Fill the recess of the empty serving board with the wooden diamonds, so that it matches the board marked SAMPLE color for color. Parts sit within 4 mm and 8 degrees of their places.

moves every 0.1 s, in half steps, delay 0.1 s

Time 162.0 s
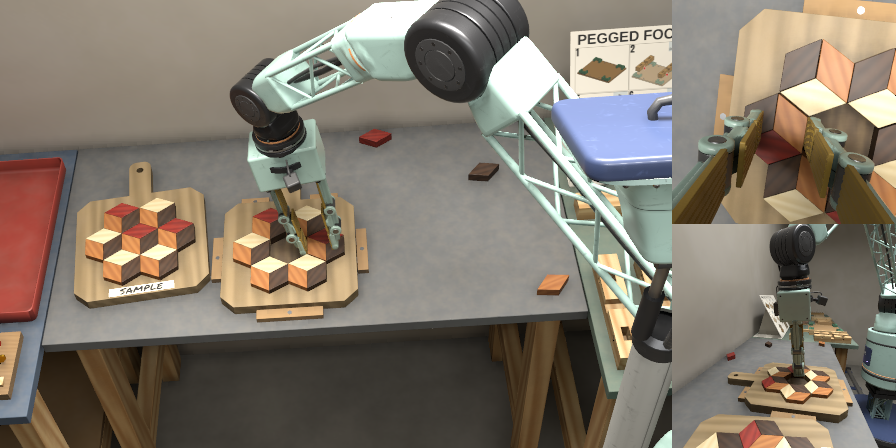C550 R467861542517598491402517496047e527708491

hold
hold
R496496500500502504500
R491490501500502512532
R497478507500502522500
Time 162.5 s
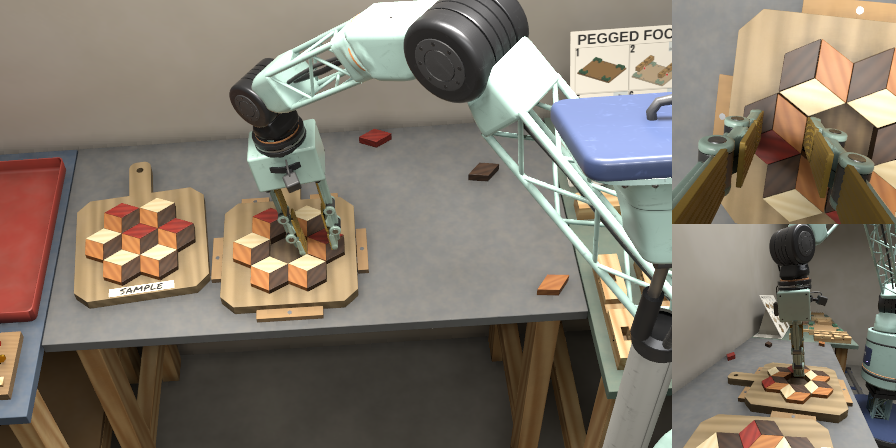C550 R467861542516598491401516496047e527707491

R509470518498502527500
R523472544500502522500
R530484569
R534496583
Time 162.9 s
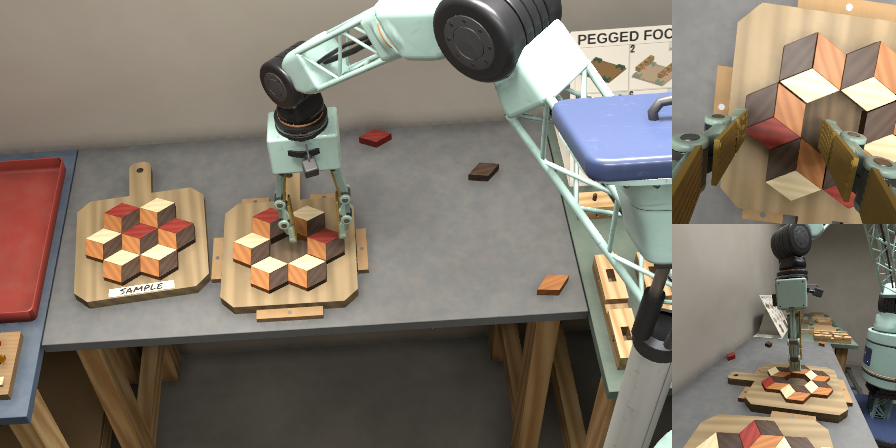C550 R469855547501600491400501497079e537700492

R535500589
R537500592
R537502592
R536500591510498501500
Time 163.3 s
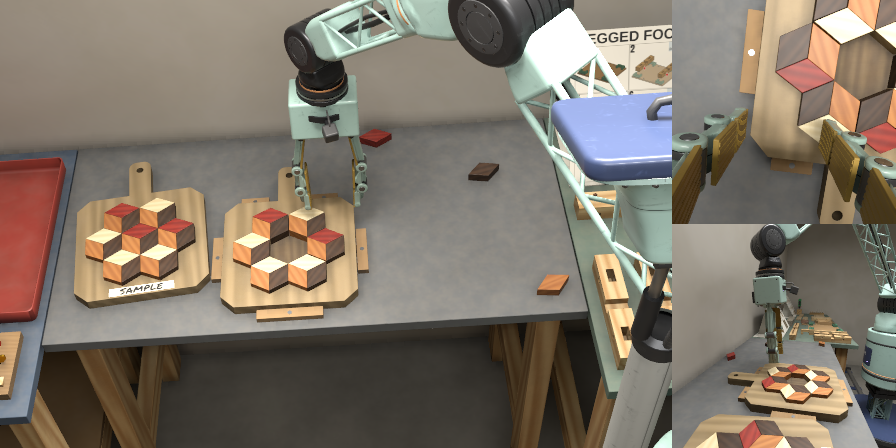C550 R477855568500599489400500497079e543706506

R538500590517498501500
R539498587522500500500
R536502591523500499500
R534502587523500499500
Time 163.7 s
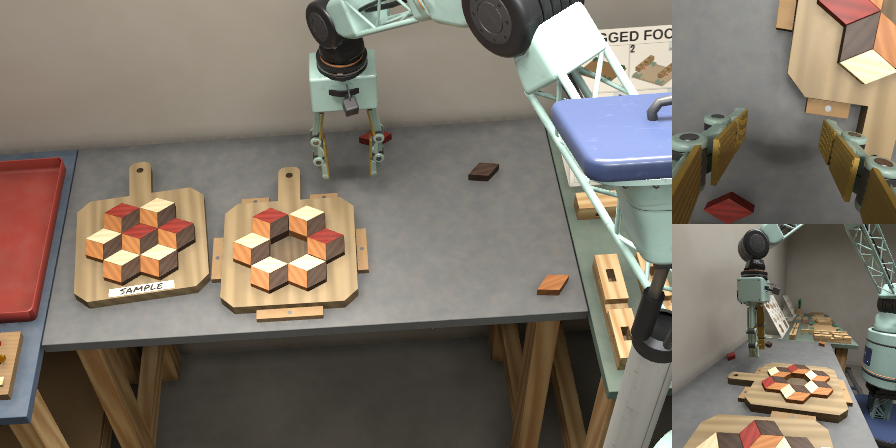C550 R485855588499600499400499497079e548707511

R536504586523500499500
R535510582521500499500
R532514577519500500500
R524518563
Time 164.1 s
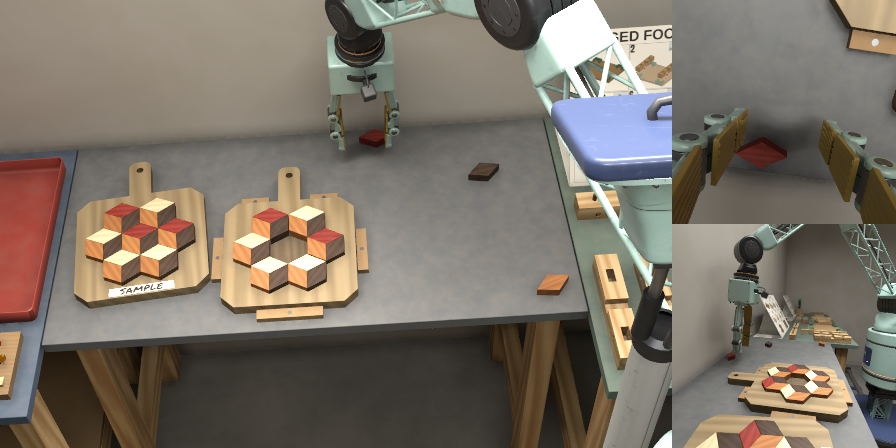C550 R493856606499599512400500497079e552709516

R517516546
R509512525
R503504508
R499498498
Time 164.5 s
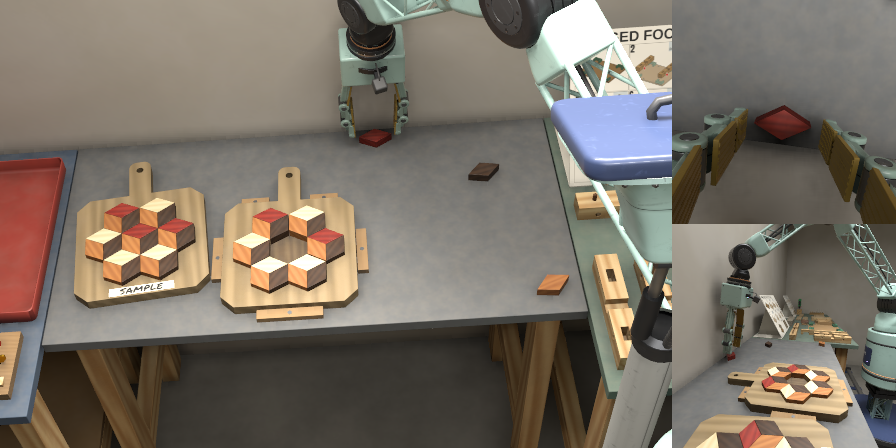C550 R496860615499599514400500497079e553712520

hold
hold
hold
R499516506
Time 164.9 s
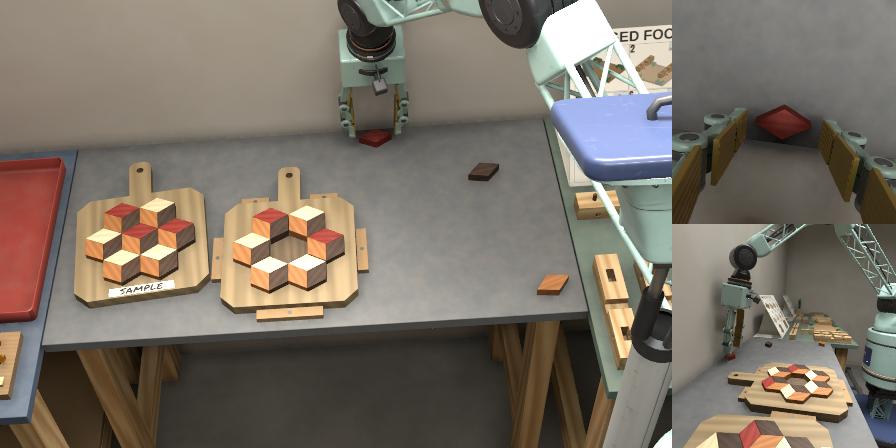C550 R496859614499599516400500497079e552712519

R499530510
R501534509
R499524503
R500514500
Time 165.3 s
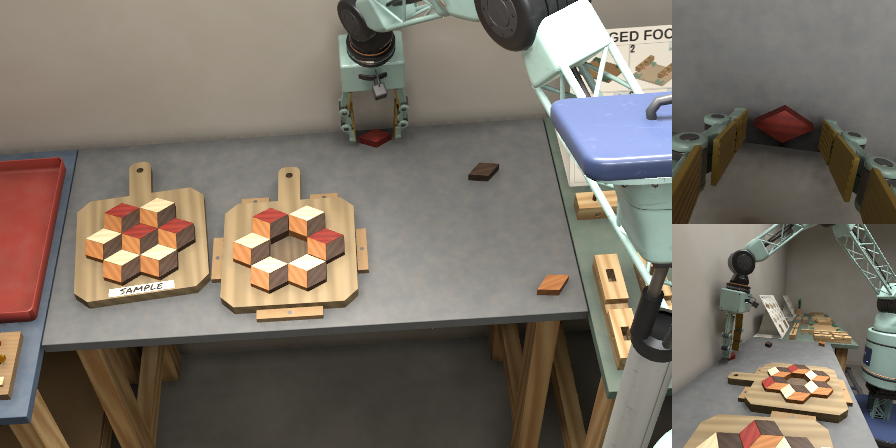C550 R496865616499599515400500497079e551716522

R500506500
hold
R500498500500500500460
R500500500500500500460
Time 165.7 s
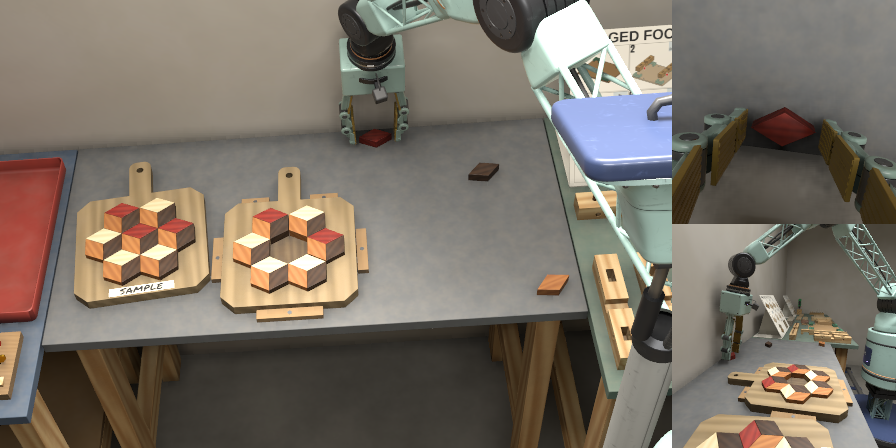C550 R496866616499599516400500497079e551716522

R500500500500500500460
hold
R500500500500500500460
R500500500500500500490
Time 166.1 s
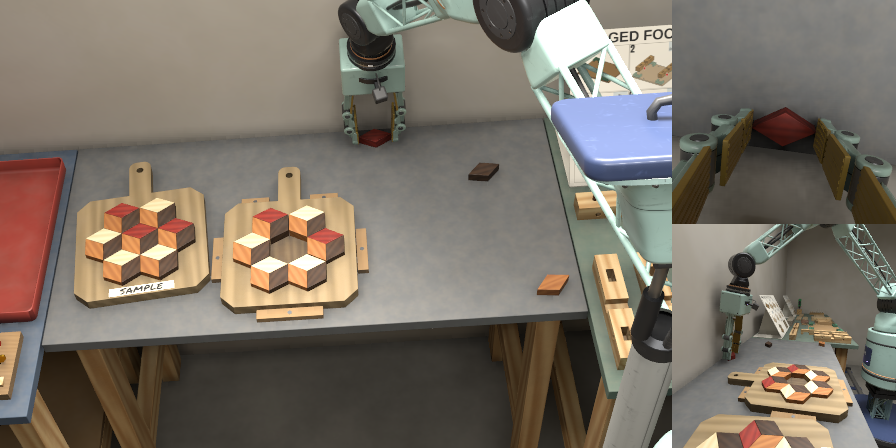C550 R496866616499599516400500497067e551716522

R500500500500500500490
R500500500500500500490
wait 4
R499500477
R502498454
R502500444
R503500448499500498513
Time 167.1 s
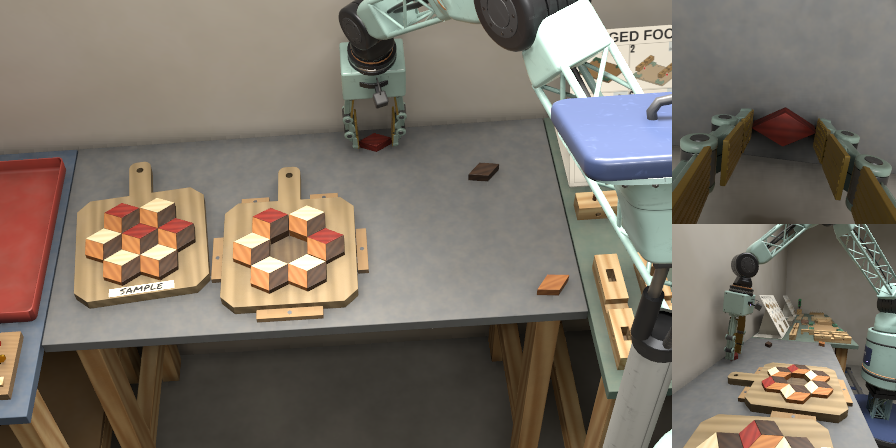C550 R496866610499599517400499497067e551711517

R501502468
hold
hold
R500496500
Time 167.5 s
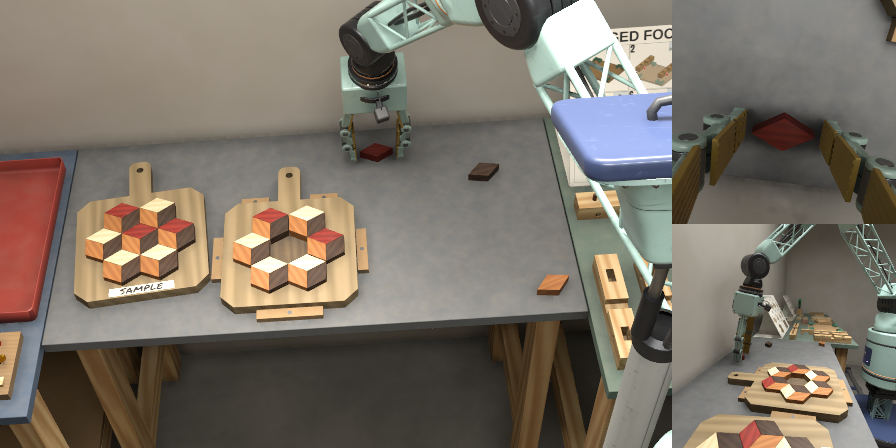C550 R496866604500599517400500496080e551709515

R500480500
R500466500500502500466
R500472500496514500500
R498490501488528500500
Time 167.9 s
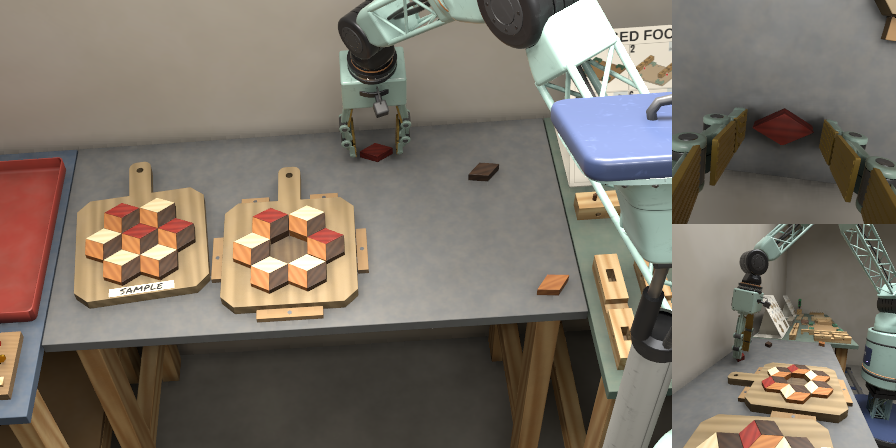C550 R496861604500599516400500498076e552707514

R498502504484534501500
R498498504485536502500
R499498503486536504500
R500500500486534504500
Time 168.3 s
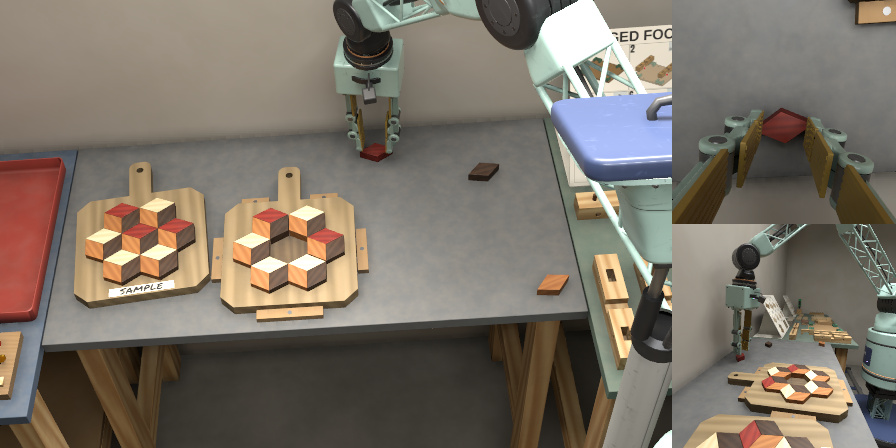C550 R496860605501600506403500524046e551712519

R498500501490534504500
R496498498497534502500
R496500498500534500500
R496500498500534500500
